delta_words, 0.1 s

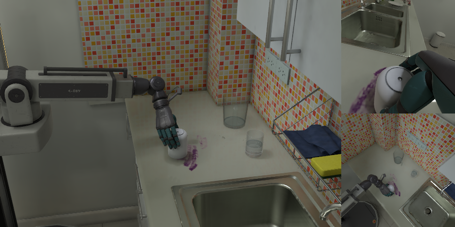R 22 869 1459, 40 91 -3, -6 -1 -100, 87, tips 15 -1 123, 21 102 119, 4 101 123, -12 100 119, -28 98 100. Camera 956, 0 46 89, 100 1 0

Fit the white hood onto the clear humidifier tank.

R right 0 close 7t500504499i500494502m500493500r500494500l500498501
